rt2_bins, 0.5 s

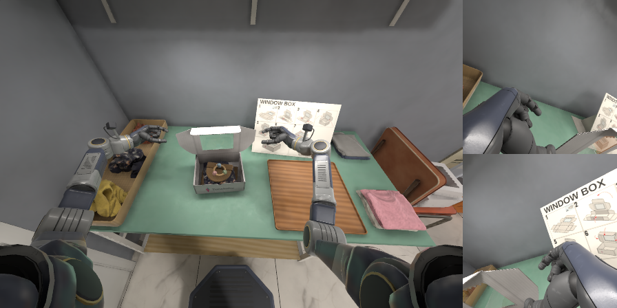R 655 -150 210, 14 93 -34, 99 -15 0, 33, tips 15 14 124, 15 80 125, 6 44 74, -10 40 66, -22 39 60. L 661 310 211, 12 -93 -34, -99 -13 1, 34, tips 15 -13 124, 16 -80 125, 6 -44 74, -10 -40 66, -21 -39 60. Base. Head 0 49. Camera 120 2 705, 65 0 -76, 0 -100 0

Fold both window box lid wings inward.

0 127 128 129 128 128 128 167 128 128 128 128 128 128 128 128 128 128 128 128 128 128 128 127 128 129 128 128 128 166 128 128 128 128 128 128 128 128 128 128 128 128 128 128 128 127 128 128 128 128
